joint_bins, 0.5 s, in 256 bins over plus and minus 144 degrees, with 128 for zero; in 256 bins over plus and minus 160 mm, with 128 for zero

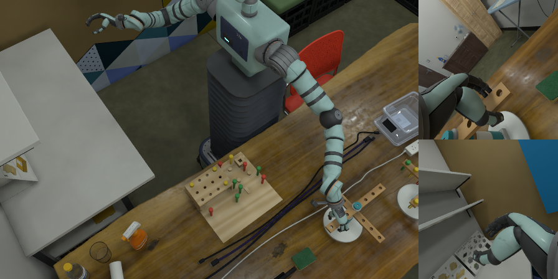R joints 24 44 0 120 134 99 -88, 525 -426 580, 97 -4 -23, -1 -99 15, 42, tips 13 12 104, 18 67 105, 3 67 105. L joints -19 59 26 63 50 -69 76, 166 808 225, 0 0 -100, -2 -100 0, 44, tips 12 -11 104, 18 -67 105, 3 -67 105. Torso joints 426. Base. Camera 849 931 1809, -28 -41 -87, -80 60 -3

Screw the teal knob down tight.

128 128 128 128 128 128 128 134 128 128 128 128 128 128 128 128 128 130 129 128 125 128 130 126 138 128 128 128 128 128 128 128 128 128 128 128 128 128
